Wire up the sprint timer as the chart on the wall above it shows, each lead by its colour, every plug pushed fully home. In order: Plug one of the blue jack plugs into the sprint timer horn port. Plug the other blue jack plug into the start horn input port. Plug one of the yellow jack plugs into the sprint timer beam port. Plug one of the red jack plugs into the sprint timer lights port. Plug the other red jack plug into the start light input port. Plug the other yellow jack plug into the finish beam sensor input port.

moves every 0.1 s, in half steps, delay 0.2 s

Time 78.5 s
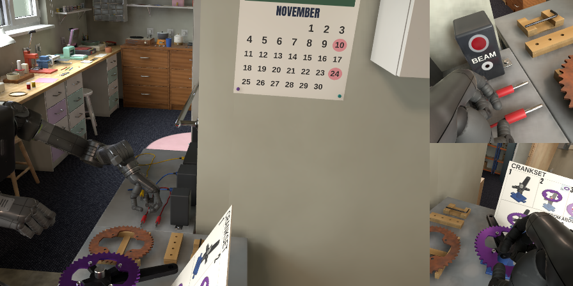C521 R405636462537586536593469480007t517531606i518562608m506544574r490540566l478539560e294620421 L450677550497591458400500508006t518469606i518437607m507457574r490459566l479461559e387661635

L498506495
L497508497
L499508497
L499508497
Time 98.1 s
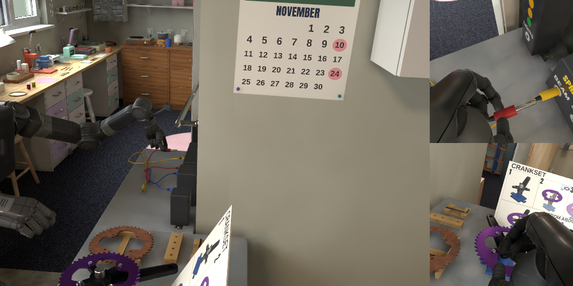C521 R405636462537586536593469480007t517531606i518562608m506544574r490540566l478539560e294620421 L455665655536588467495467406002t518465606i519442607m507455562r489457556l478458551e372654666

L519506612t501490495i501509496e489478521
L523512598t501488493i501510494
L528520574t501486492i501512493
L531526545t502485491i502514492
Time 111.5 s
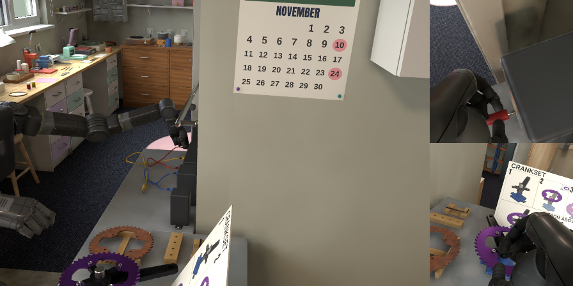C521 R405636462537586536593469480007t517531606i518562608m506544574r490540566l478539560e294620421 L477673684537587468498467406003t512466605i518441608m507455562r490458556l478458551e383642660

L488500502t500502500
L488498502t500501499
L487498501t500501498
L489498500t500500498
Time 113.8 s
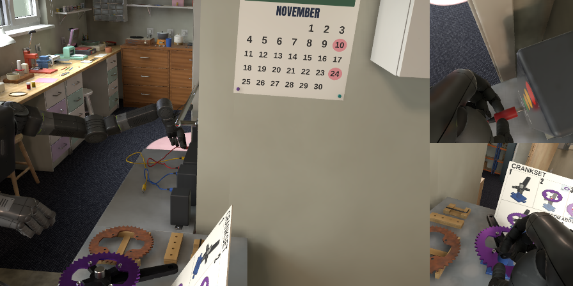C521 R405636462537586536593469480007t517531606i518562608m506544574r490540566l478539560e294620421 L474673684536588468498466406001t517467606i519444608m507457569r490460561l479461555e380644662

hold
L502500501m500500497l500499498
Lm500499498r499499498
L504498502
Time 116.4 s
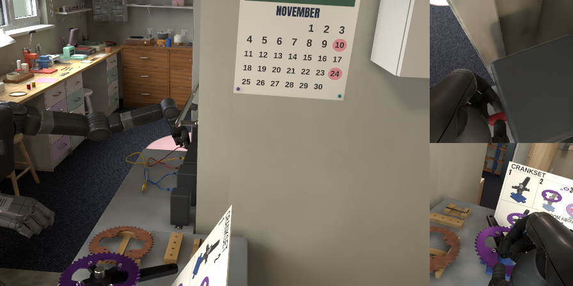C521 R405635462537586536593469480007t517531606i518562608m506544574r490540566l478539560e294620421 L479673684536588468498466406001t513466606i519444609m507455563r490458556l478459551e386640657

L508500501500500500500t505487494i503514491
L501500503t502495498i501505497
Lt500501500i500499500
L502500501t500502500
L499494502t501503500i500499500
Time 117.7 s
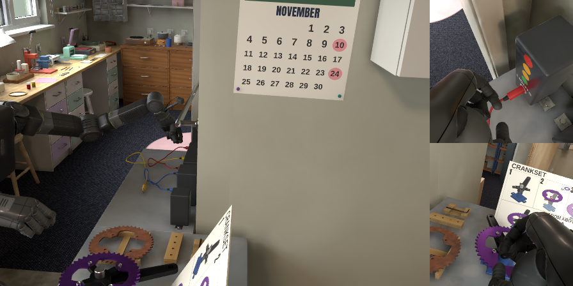C521 R405635463537586536593469480007t517531606i518562608m506544574r490540566l478539560e294620421 L464663674532587463470472409009t516470607i518437608m507455569r490460561l478461555e369647671

L457502379506556490500t501499500m500501504r500500502e460518518
L461506374506556490500m500500502r500500502l501500502
L461506374506556490500m500500501r500500502
L461506374506556490500r500500502l500500501
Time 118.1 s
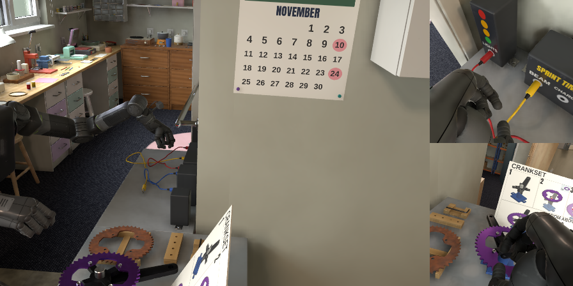C521 R405636462536586536593469480007t517531606i518562608m506544574r490540566l478539560e294620421 L455663650523588458437481425007t517469607i518437608m506456574r490459563l478460558e361652676

L463506375506558490500r500500502l500500501
L463506375506556490500
L463508379506556490500
L468518392506554490500l501501501
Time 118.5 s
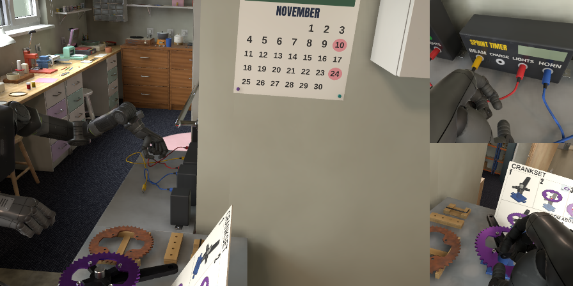C521 R405635462537586536593469480007t517531606i518562608m506544574r490540566l478539560e294620421 L447664625513589456412490454007t517469607i518437608m506456574r490459565l478460559e359656674

L475530414506552490500
L483544446506544491500
L492550473503534493500
L499544493502520494500
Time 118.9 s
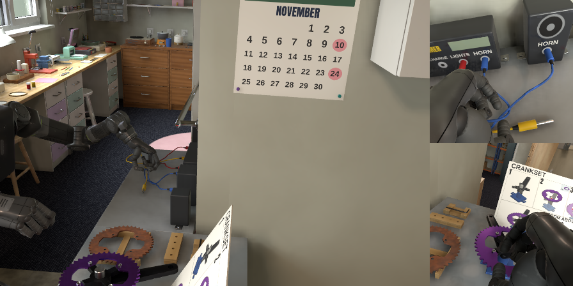C521 R405636462537586536593469480007t517531606i518562608m506544574r490540566l478539560e294620421 L441670607503590457401498487007t517468607i518437608m506456574r490460566l479461560e360660671

L500528500
L499512502500502500500
hold
hold
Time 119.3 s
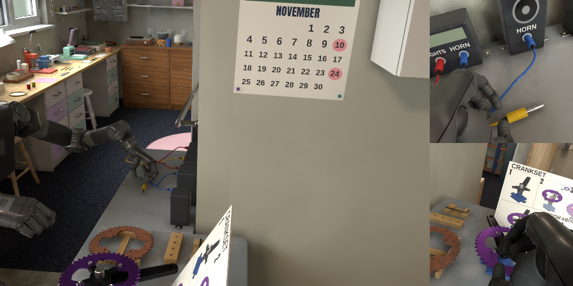C521 R405635462537586536593469480007t517531606i518562608m506544574r490540566l478539560e294620421 L441676606502591458400500496007t517468607i518437608m506456574r490460566l479461560e357662671

hold
L500500500
L501502498
L502502496
L502504494
L503504493498500499500
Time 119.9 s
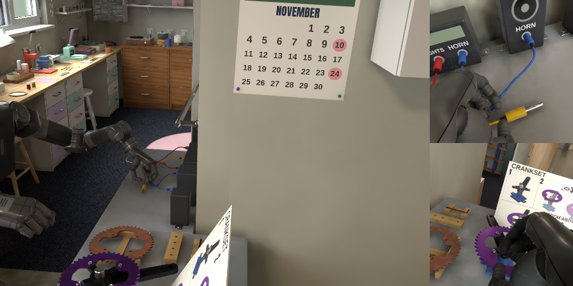C521 R405636462537586536593469480007t517531606i518562608m506544574r490540566l478539560e294620421 L441677606501591458400500496007t517468607i518437608m506456574r490460566l479461560e357662671

L501506492
L501506492
L500506494l500499500
L500508494
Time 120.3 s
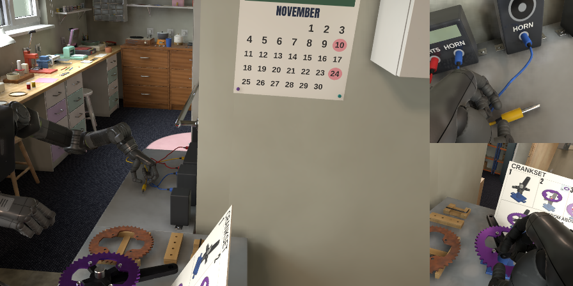C521 R405636462537586536593469480007t517531606i518562608m506544574r490540566l478539560e294620421 L441678604502591458400500496007t517468607i518437608m506456574r490460566l479461560e358663670

L500508496
L500510496
L502510496
L501510498l500501500
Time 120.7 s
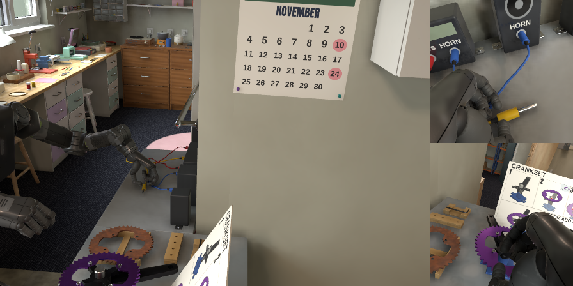C521 R405636462537586536593469480007t517531606i518562608m506544574r490540566l478539560e294620421 L441679603502591458400500496007t517468607i518437608m506456574r490460566l479460560e358664669

L500510500
L498510499i500500499
L498510499
L500498500
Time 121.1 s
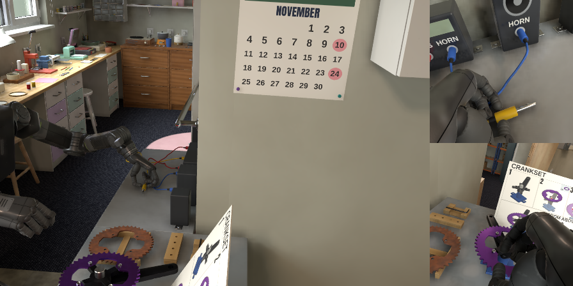C521 R405635462537586536593469480007t517531606i518562608m506544574r490540566l478539560e294620421 L441681603502591458400500496007t517468607i518437608m506456574r490460566l479461560e357665669

hold
hold
Li500501501
hold
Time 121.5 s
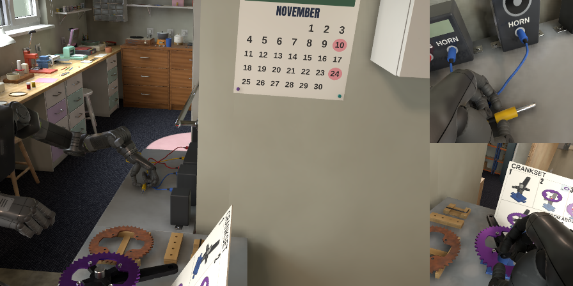C521 R405636462537586536593469480007t517531606i518562608m506544574r490540566l478539560e294620421 L441681602502591458400500496007t517468607i518437607m506456574r490460566l479461560e358665669

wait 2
Lt500498500i500503500
Lt500495500i500505500
Li500505500
Li501506500
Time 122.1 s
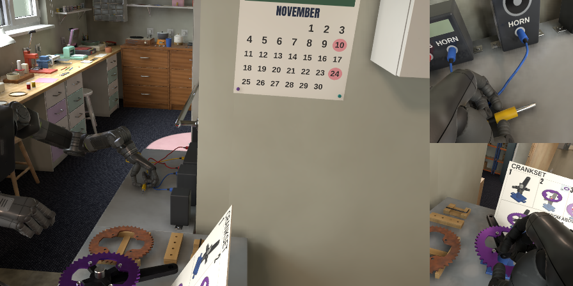C521 R405636462537586536593469480007t517531606i518562608m506544574r490540566l478539560e294620421 L441681602502591458400500496005t517468607i518438608m506456574r490460566l479461560e358665669

Lt500499498i501504498
Lt501491494i502511493m500500498r500500498l500499498
Lt502483490i503517489m500500497r500500497l501500497
L499500502t503482489i504517488m500500497l501499497
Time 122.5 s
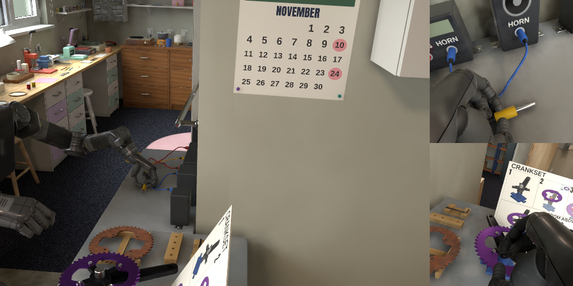C521 R405636462537586536593469480007t517531606i518562608m506544574r490540566l478539560e294620421 L441681602502591458400500496002t517466607i518441609m506456574r490460566l479461560e358665669

L499498502m500500497r500500497l501499497
L499492502t502486492i503514491m500500497r500500497
L500482500500498500500t501489495i502511494m500500497l500500498
L500466489497490501500t501492496i502509495m500500497r500500497l500500498
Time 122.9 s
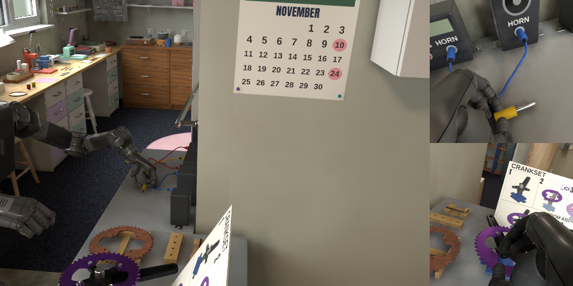C521 R405636462537586536593469480007t517531606i518562608m506544574r490540566l478539560e294620421 L441681602502591458400500496001t518465606i518442608m506456570r490460562l479460556e358665669

L502452473496478505500m500500497l500500498
L505446446494460509500m500500497r500499497l500499498
L508448423493446512500t501491495i502510494m500500497l500499498
L513462406490436513500t501489494i502512493
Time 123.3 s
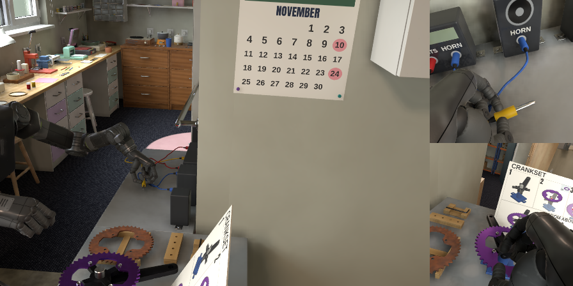C521 R405635462537586536593469480007t517531606i518562608m506544574r490540566l478539560e294620421 L441676600503590457401498489001t518465606i519442608m506456567r490460559l479460554e361664667

L515476394489430515500t501487493i502513492m500499498r499499499l500499499
L517488388489428515500t501485492i503515491
L516494386489428515500t502484490i503517489
L515498385489432515500t502482489i502518488r500499499e566458369
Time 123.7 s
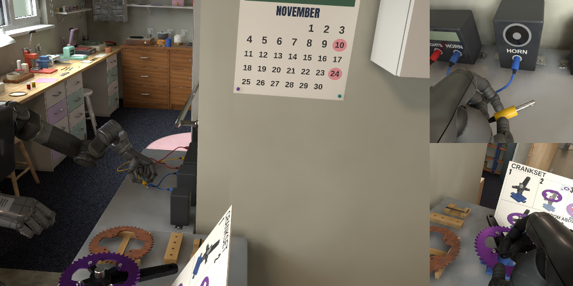C521 R405636462537586536593469480007t517531606i518562608m506544574r490540566l478539560e294620421 L445668580515588454417486445001t518465606i520442608m506455563r490458557l478458552e381667638

L513500389489434515500e578402415
L522502410490434513500r500499499e573380437
L527510429490432513500e552398426
L529518449490440513500e528432425
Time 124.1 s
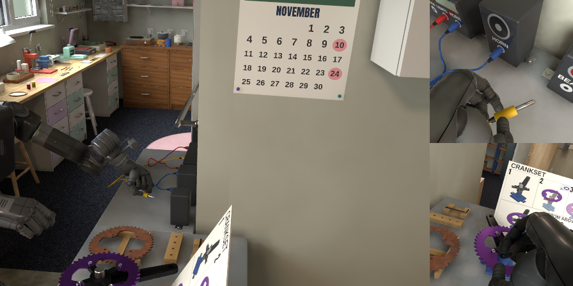C521 R405636462537586536593469480007t517531606i518562608m506544574r490540566l478539560e294620421 L448667559526587457448475418001t518465606i518442608m506455563r490458556l478458551e392659620

L529522471491452511500e513458443
L525520491493470506500e505478465
L518512499497486503500
Li504517489
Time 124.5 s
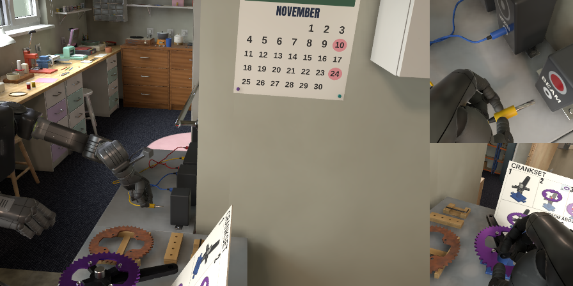C521 R406636462536586536593469480007t517531606i518562608m506544574r490540566l478539560e294620421 L454671548534587465487467406001t518465606i518442608m506455563r490457556l478458551e399643607

L501500503498500499500t501487493i503513492m500500499r500499499l500500499
Lt501492496i502509495
hold
hold
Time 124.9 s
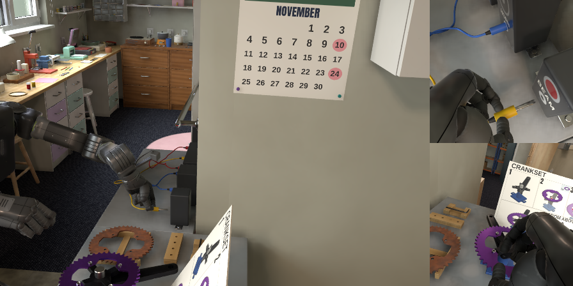C521 R406636462536586536593469480007t517531606i518562608m506544574r490540566l478539560e294620421 L457673548536587466494466406001t518465606i518442608m506455563r490457556l478458551e399642605

hold
L501498503
L504498502501502498500
L507496503500502496500
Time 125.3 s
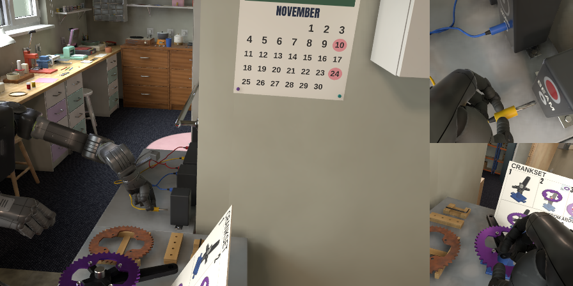C521 R406636462536586536593469480007t517531606i518562608m506544574r490540566l478539560e294620421 L457673548536587466493466406001t518465606i519442608m506455562r490456555l478458550e399643605

L507496503500502496500
L509496504
L510498502
L511498500
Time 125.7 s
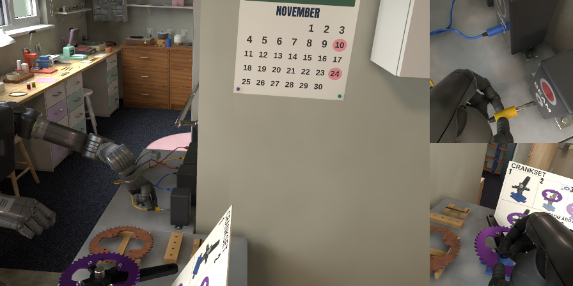C521 R406636462536586536593469480007t517531606i518562608m506544574r490540566l478539560e294620421 L458673548537586465492466406001t518465606i519442608m506455562r490456555l478458550e399642605

L511496500
L511496500
L509496499
L509496499t500491495i501510494m500500501r500500501
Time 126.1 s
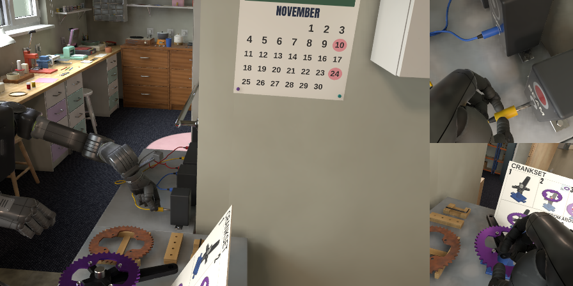C521 R406636462536586536593469480007t517531606i518562608m506544574r490540566l478539560e294620421 L461673548537586465492466406001t518465606i519442609m506455562r490456555l478458550e400641604

L508496501t501489494i502512493
L508496501t501487493i503513492
L507498503t502485492i503515491
L506498502t502483490i504517489
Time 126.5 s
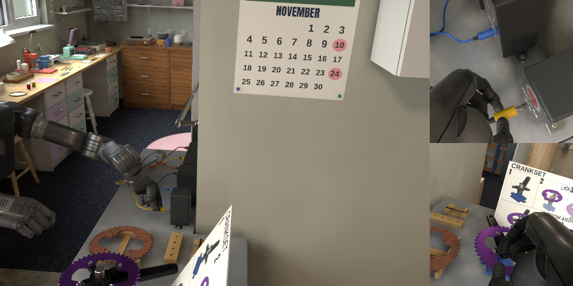C521 R405636462537586536593469480007t517531606i518562608m506544574r490540566l478539560e294620421 L463673548537586465492466406001t518465606i518442608m506455563r490457556l478458550e400640603

Lt502482489i504518488
hold
hold
L502498501
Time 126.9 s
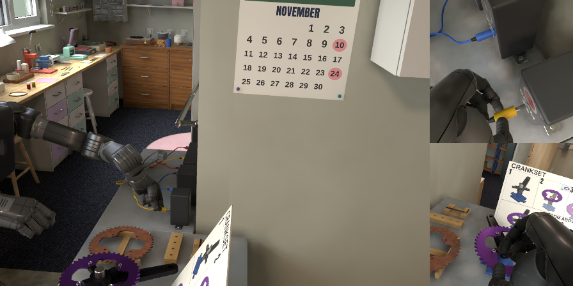C521 R406636462537586536593469480007t517531606i518562608m506544574r490540566l478539560e294620421 L463673548537586465492466406001t517465606i518442609m506455563r490456556l478458550e400640603

L504498502
L506498500
L506498500
L506498502
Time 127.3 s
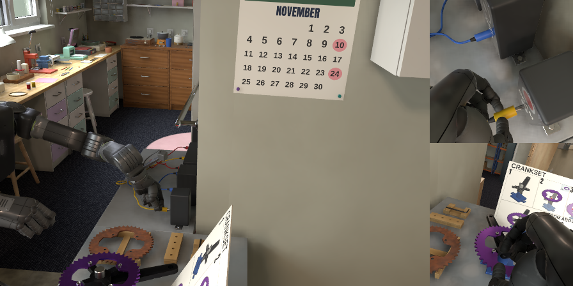C521 R405636462537586536593469480007t517531606i518562608m506544574r490540566l478539560e294620421 L464673548537586465492466406001t517465606i518442609m506455563r490456556l478458550e400640603

L506498502
L506498500
L506498500
hold
